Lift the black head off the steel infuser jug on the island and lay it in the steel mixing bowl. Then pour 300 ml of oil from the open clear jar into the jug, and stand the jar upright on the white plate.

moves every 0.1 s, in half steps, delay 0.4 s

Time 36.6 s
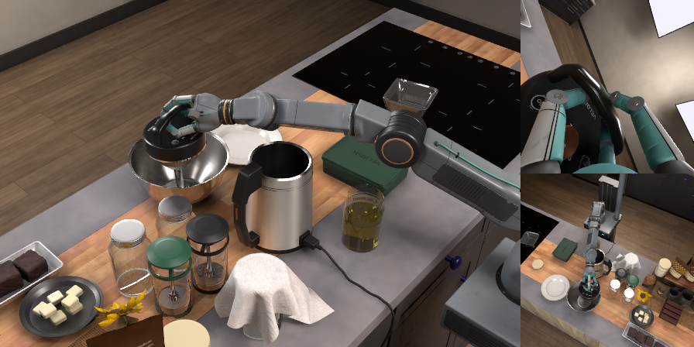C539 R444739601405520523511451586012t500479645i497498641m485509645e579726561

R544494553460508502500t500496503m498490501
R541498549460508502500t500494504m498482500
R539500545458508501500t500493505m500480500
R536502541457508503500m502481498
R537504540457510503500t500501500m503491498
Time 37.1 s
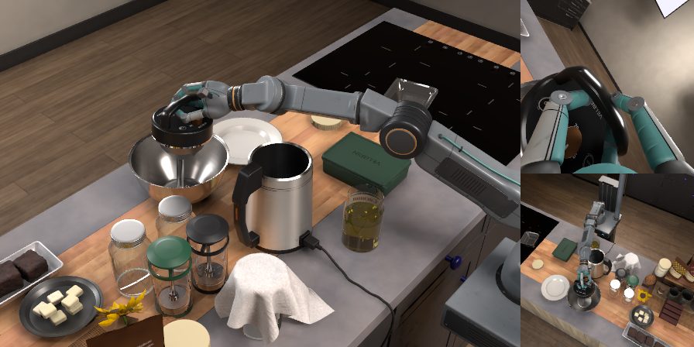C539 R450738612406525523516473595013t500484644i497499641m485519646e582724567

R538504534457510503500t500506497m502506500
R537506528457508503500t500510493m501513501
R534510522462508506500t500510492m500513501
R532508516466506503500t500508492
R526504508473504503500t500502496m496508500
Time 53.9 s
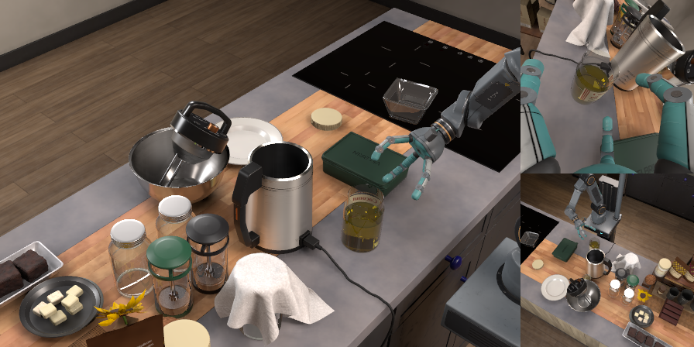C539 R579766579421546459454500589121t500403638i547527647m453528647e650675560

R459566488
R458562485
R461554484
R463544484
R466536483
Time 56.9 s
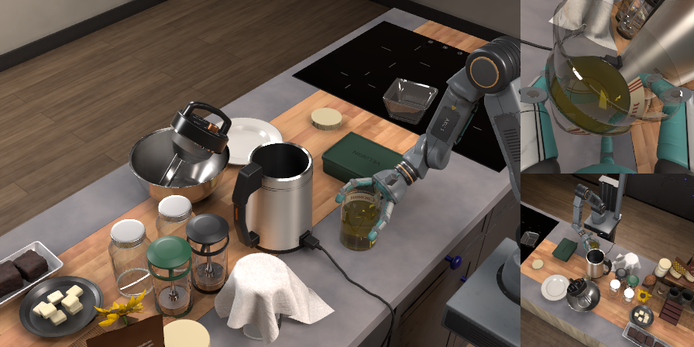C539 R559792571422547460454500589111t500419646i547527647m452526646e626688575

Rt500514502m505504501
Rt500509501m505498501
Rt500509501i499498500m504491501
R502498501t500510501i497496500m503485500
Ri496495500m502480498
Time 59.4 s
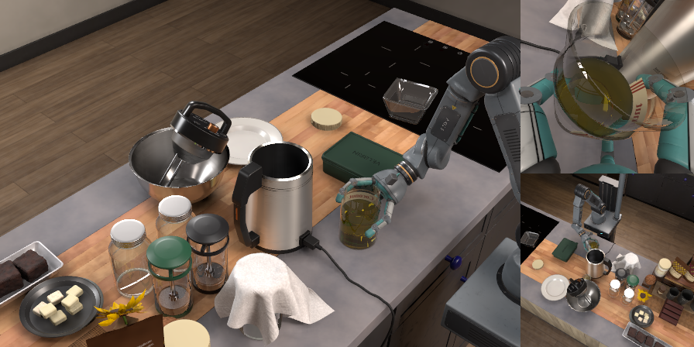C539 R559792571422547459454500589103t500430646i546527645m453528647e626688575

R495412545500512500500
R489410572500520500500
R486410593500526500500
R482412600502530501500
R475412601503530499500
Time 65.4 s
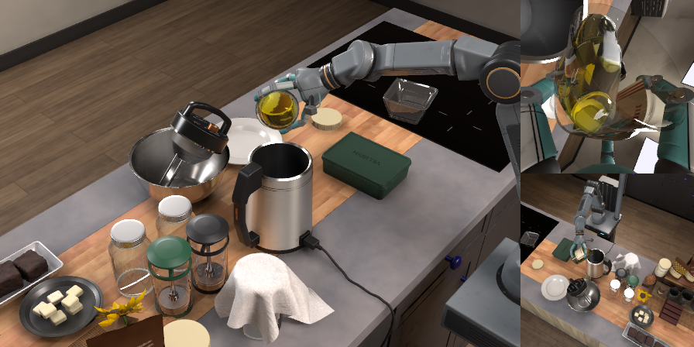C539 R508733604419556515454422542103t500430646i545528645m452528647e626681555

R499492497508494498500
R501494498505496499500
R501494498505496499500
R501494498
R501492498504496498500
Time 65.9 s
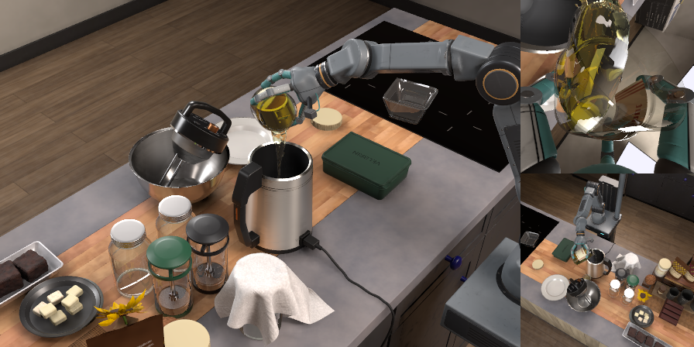C539 R506732603419557515447419525103t500430646i545528645m452528647e624681555

R501492498505496499500
hold
R501494498504498500500
R501494498504498500500
R501494498505496499500
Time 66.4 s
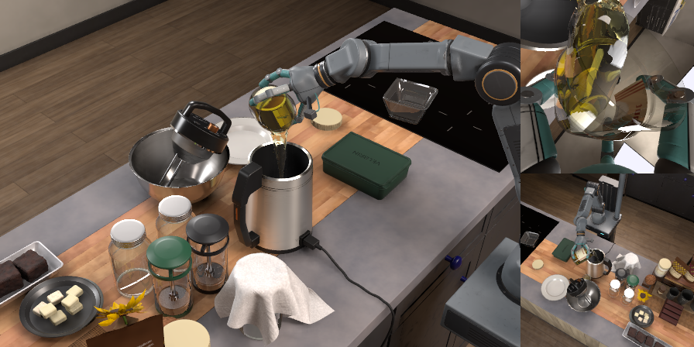C539 R505731602420558515446419521103t500430646i546528645m452528647e624682555

R501494498
R501494498504496498500
R501492498505496499500
hold
R501494498505496499500
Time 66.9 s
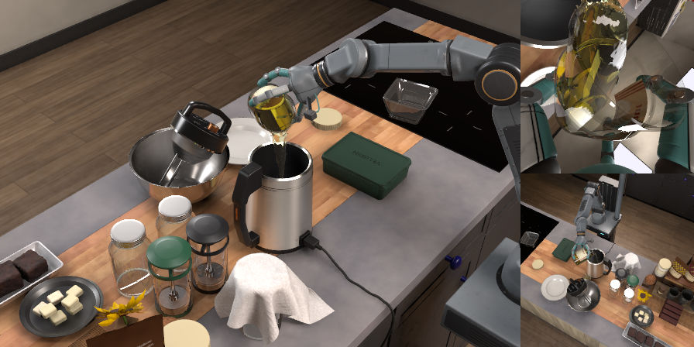C539 R504731602419557515445418516103t500430646i546528645m452528647e624682555

R501494498
R501494498505496499500
R501494498
R501494498504498500500
R499494497504496500500
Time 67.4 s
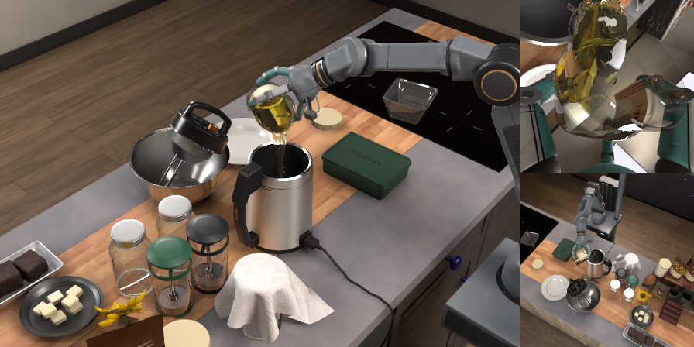C539 R504730602420557515444418512103t500430646i546528645m452528647e623682555

R500494496505496499500
R502494497505496499500
R501494498
R501494498505496499500
R501494498
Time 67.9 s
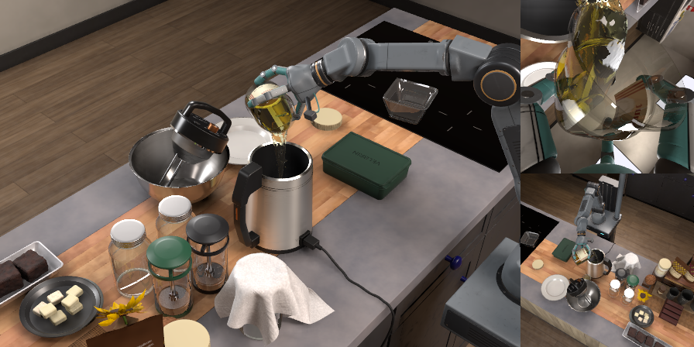C539 R503730601419557515443418508104t500430646i546528645m452528647e623682555

R501494498505496499500
R501494498
R501494498503498499500
hold
hold
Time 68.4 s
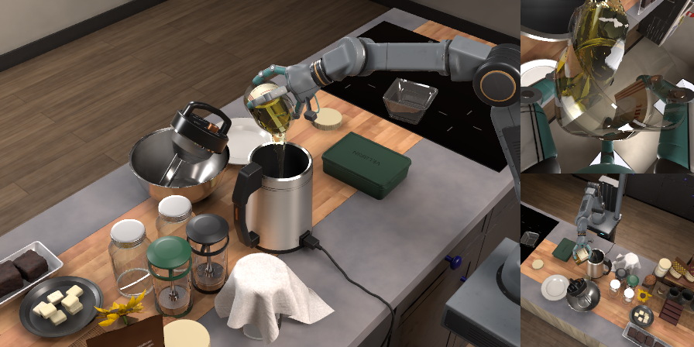C539 R503729601419557515442418503104t500430646i546528645m452528647e623682555

hold
hold
hold
hold
hold
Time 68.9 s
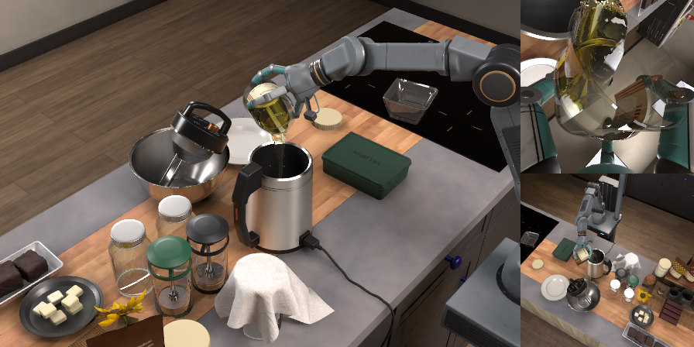C539 R502729600420557515442418501104t500430646i546528645m452528647e622682554

hold
hold
hold
R504500500499502502500
R505502503495504501500
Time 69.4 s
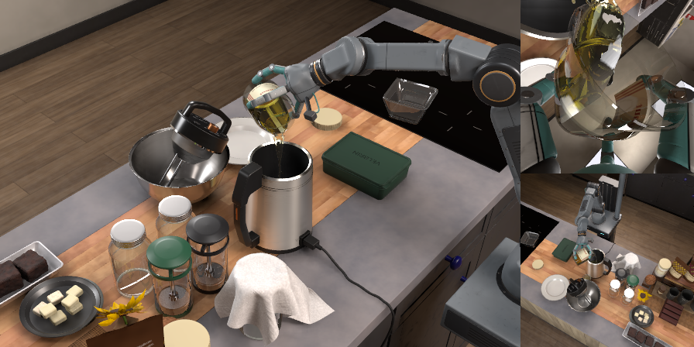C539 R502729600420557515442418501104t500430646i546528645m452528647e622682554

R510504506489508503500
R514506508482514503500
R517508510474518506500
R522510510468522507500
R524508511466524508500
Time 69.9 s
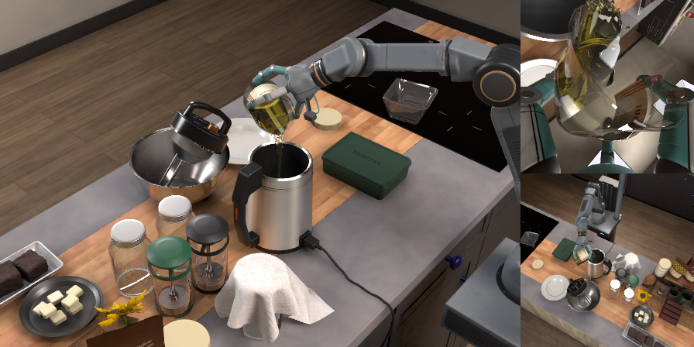C539 R503730601419557515443418504104t500430646i546528645m452528647e623682554

R525508509465526510500
R524506507465526510500
R522508506465526510500
R521506503464524511500
R521506503464524511500
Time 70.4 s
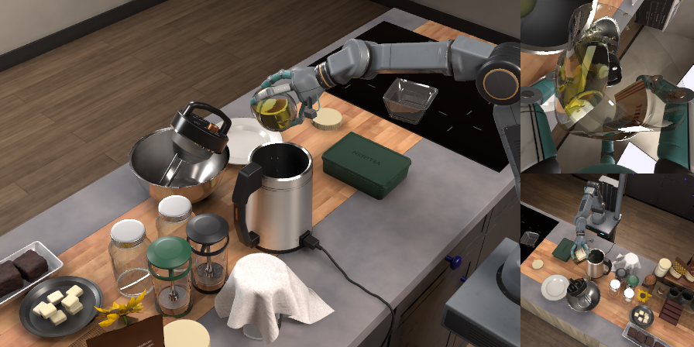C539 R506732603419557515449420530104t500430646i546528645m452528647e624681555

R522502506464524511500
R522500510465526510500
R522496515465526510500
R522494517464524511500
R524492523464524511500
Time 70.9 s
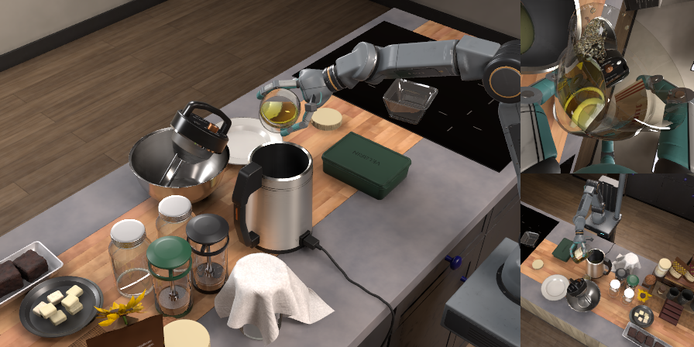C539 R510734604418555515464429561103t500430646i546528645m452528647e627680555

R525492526464524511500
R524492527464524511500
R526492527464524511500
R526494524464524511500
R524496523464522511500
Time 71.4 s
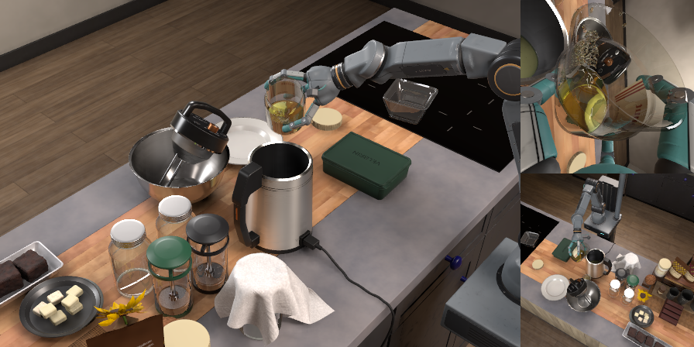C539 R515734608417553516483448584103t500431646i546528645m452529647e630679555

R518496522462522510500
R508500526464522511500
R493514544468522512500
R477530568474520508500
R461548588484516504500
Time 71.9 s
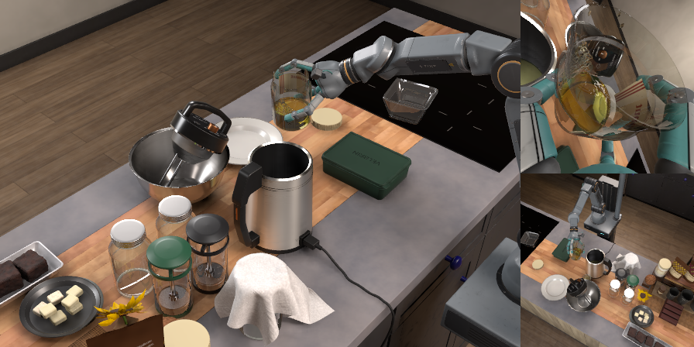C539 R519733613416551516502474596103t500431646i546528645m452529647e632679557

R452556599492512502500
R451560601497510501500
R451560601502510501500
R451560601502510501500
R449562600502510501500
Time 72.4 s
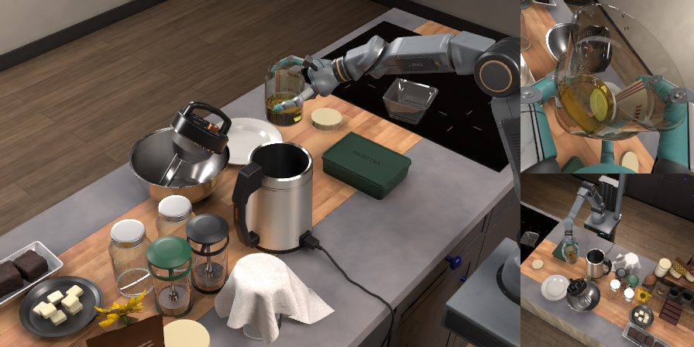C539 R515739627415550518518495598103t500431646i546528645m452529647e627683564

R451566597502508501500
R455572590502508501500
R462578578
R468584567502506501500
R474588554
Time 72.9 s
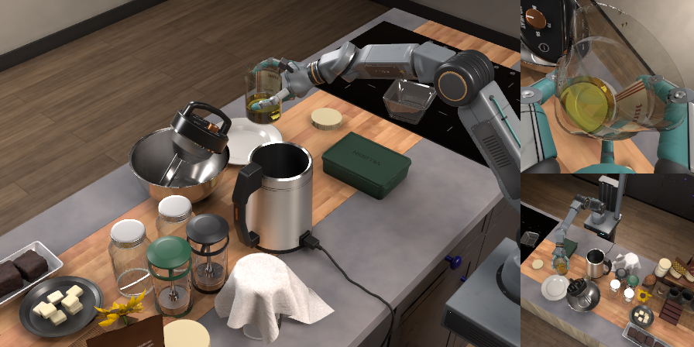C539 R501755651417550524526495597103t500431646i546528645m452529647e609704583

R480592544
R484588532
R489580524
R494560515
R498540508
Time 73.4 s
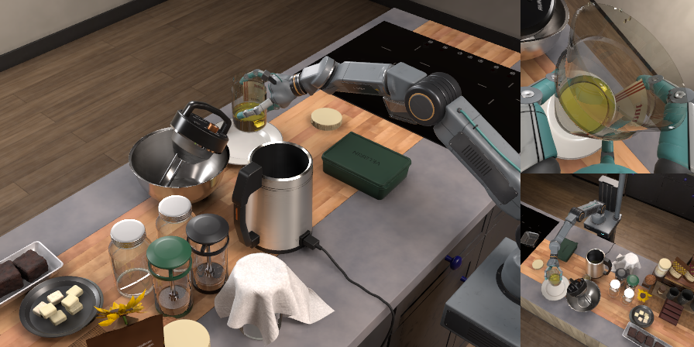C539 R494773665418550527529495596103t500431646i546528645m452529647e601721593

R501518503
hold
hold
hold
hold
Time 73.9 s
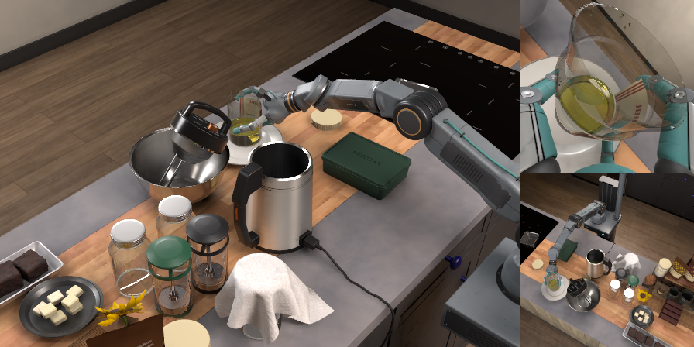C539 R491788669418550528529494596103t500431646i546528645m452529647e597735598

hold
R502494497
hold
hold
R503494499497500501500
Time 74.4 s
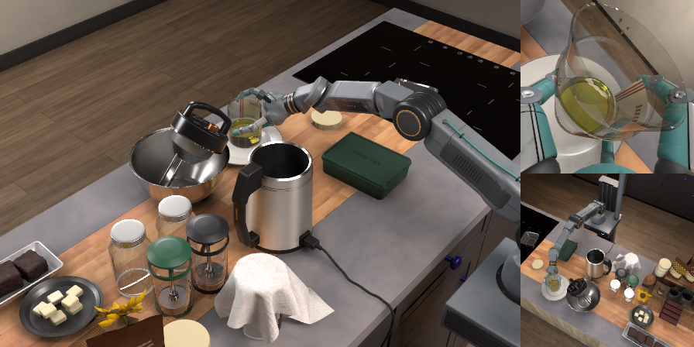C539 R491789670418550528529494596103t500431646i546528645m452529647e597736598

hold
hold
R504498498
R504500498
R503504499
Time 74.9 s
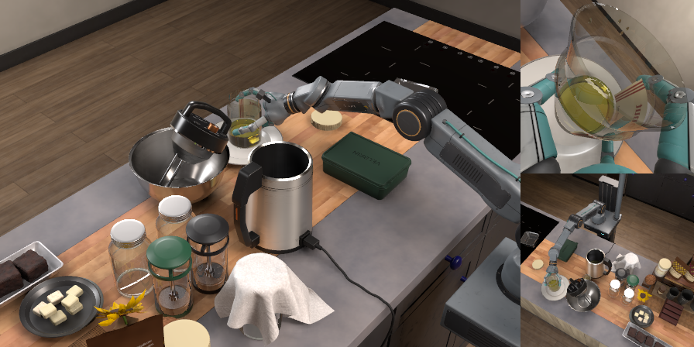C539 R491789669418550528529495596103t500431646i546528645m452529647e597736598

R503508499
R503510499
R504508498
R504508498
R504508498
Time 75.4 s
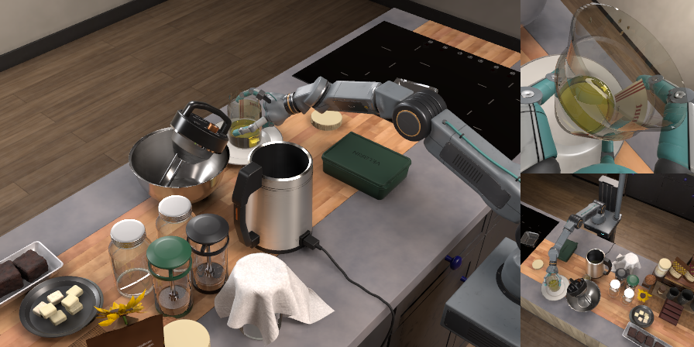C539 R491789669418550527529495596103t500431646i546528645m452529647e597737598

R503510499
R503496499
hold
hold
hold
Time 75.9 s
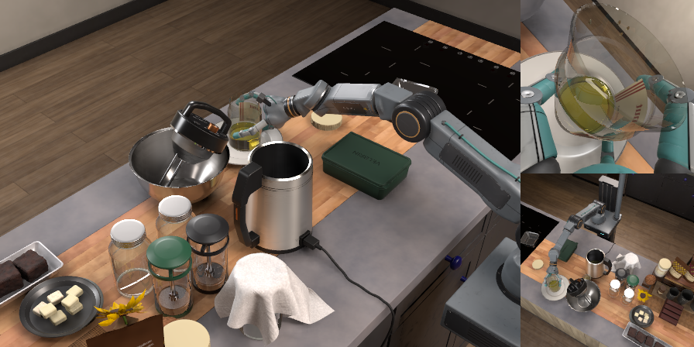C539 R491792669418549527529496596103t500431646i546528645m452529647e597738599

hold
hold
Rt500507502i508505500m494503500
Rt500493500i512507500m490506500
Rt500484496i516509498m486507499
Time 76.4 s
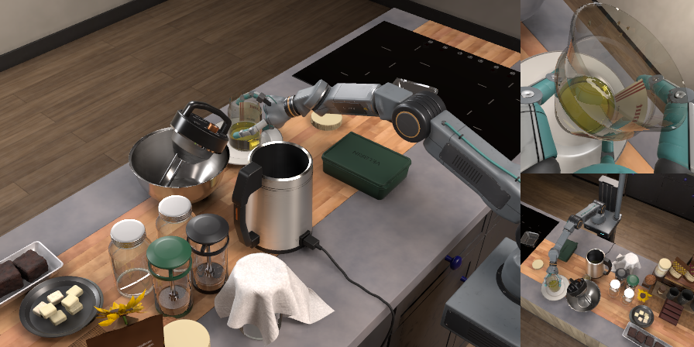C539 R491792669418550527529496596103t500431646i546528645m452529647e597738599

Rt500478492i517507497m486504498
R501498498t500480492i516506497m497500499
Rt500490497i510502499m505497501
Rt500496499i503499502m513493501
Rt500497499i496497505m509496501
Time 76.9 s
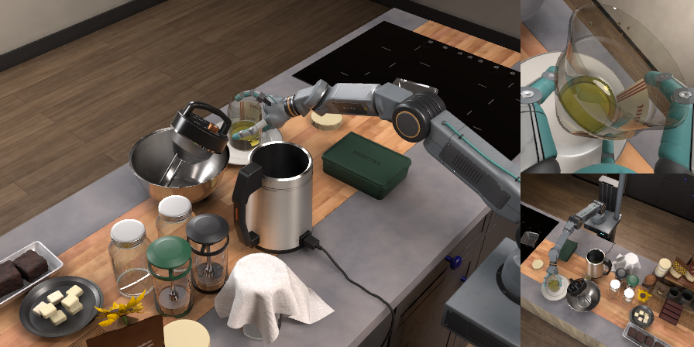C539 R491791669418550527529496596128t500420644i558536645m442535647e597738599

Rt500493496i491497506m507497500
Rt500491495i488498506m501500500
Ri486498504m499501500
Ri490500501m498501500
Rt500499500i501503497
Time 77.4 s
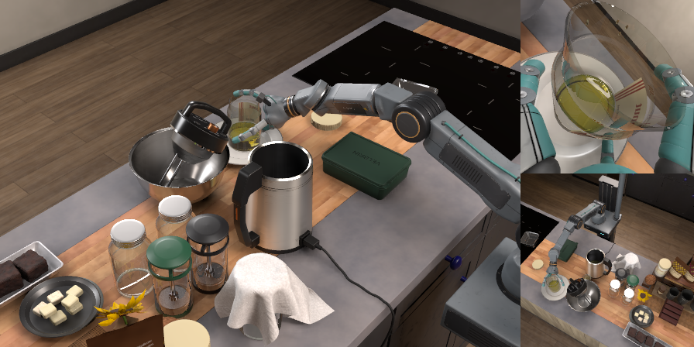C539 R491792669418550527529496596141t500404638i569539646m448531647e597738599

Ri509503494
R504496500502500501500i512502494
R507494500t500502501i508500498m499500500
R509492501t500504502i504499501
R508490498t500504502
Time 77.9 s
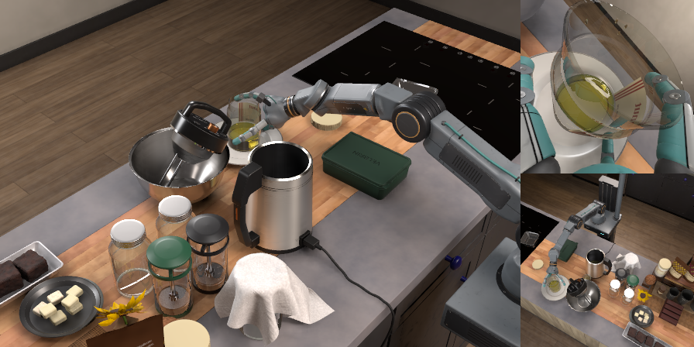C539 R491792669418550527529496596140t500396634i556539648m448531647e597738599

R510488499t500503502
R515484497
R530476492t500501501
R543468485
R556460479i500499500
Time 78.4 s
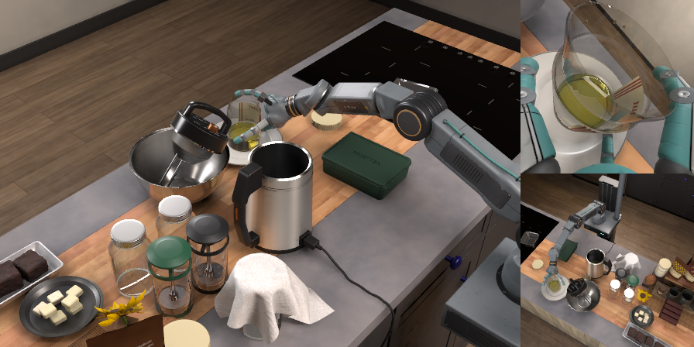C539 R492791669417549528529495596142t500400636i566539646m447531647e597736599

R561452478
R559434478
R550412480
R541394484
R532384488
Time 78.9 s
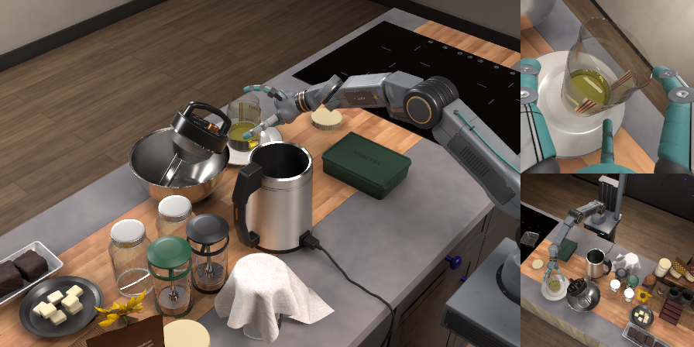C539 R500785667417549528529495596142t500401637i566539646m447531647e602726597

R524392491
R518408492
R513432494
R509454496
R505476499
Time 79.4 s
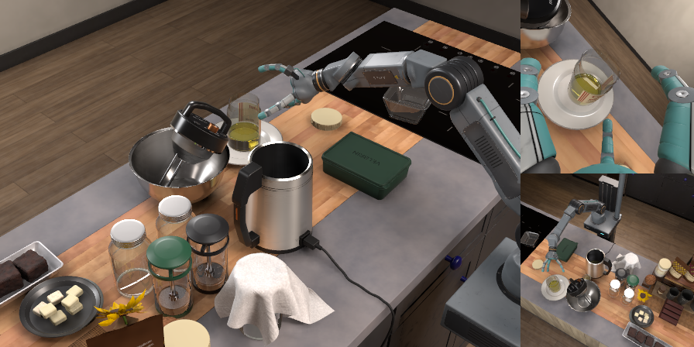C539 R509764664417549528529495596142t500401637i566538646m447531647e611710591

hold
hold
hold
hold
hold
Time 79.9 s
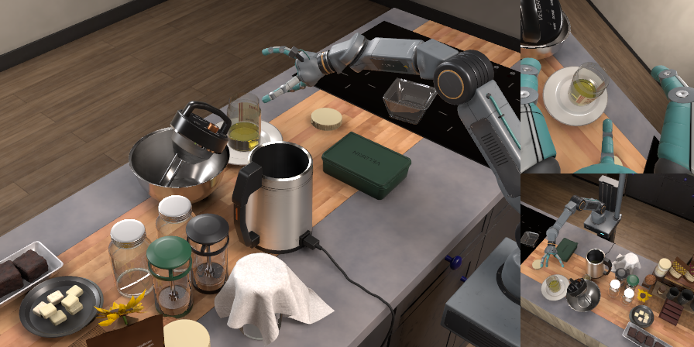C539 R512753663418549528529495596142t500401637i566538646m447531647e614704588

hold
hold
hold
hold
hold
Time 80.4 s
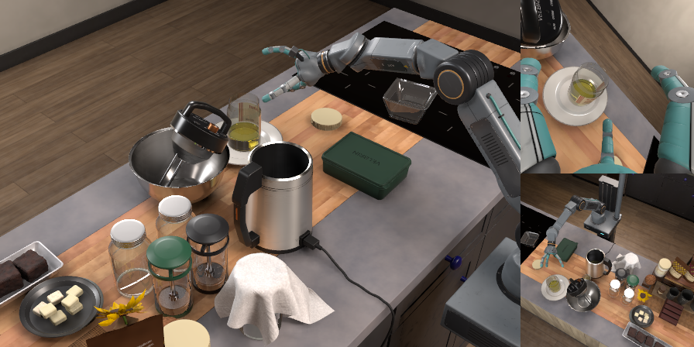C539 R512753663417549528529495596142t500401637i566538646m447531647e614704588

hold
hold
hold
hold
hold
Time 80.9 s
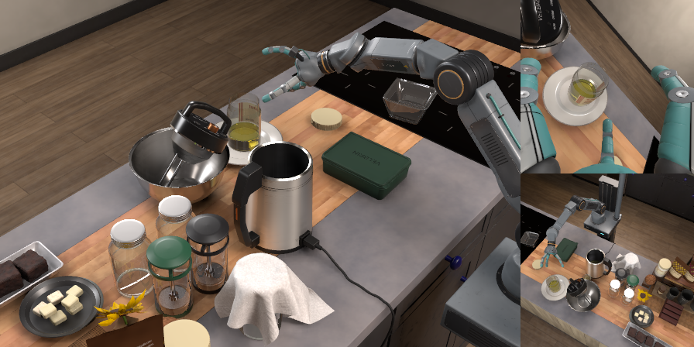C539 R512753663417549528529495596142t500401637i566538646m447531647e614704588

hold
hold
hold
hold
hold
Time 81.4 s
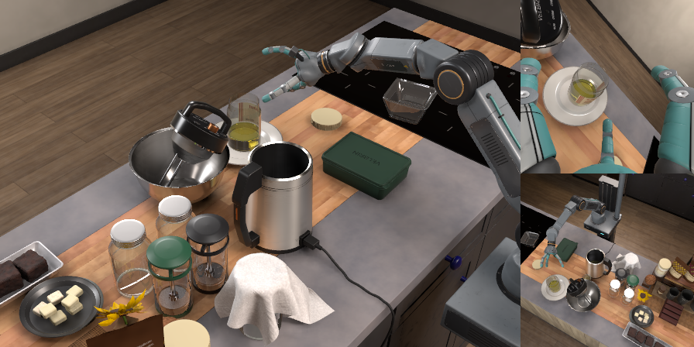C539 R512753663417549528529495596142t500401637i566538646m447531647e614704588

hold
hold
hold
hold
hold
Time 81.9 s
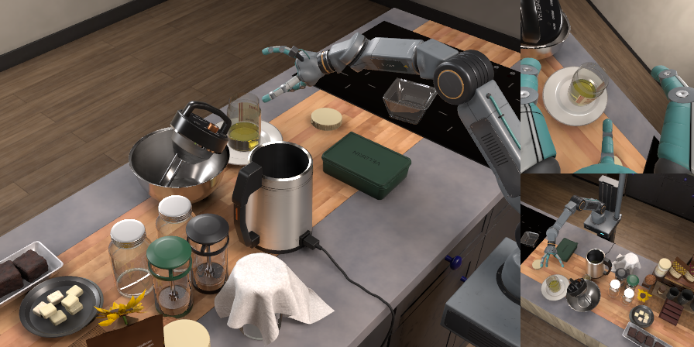C539 R512753663417549528529495596142t500401637i566538646m447531647e614704588

done
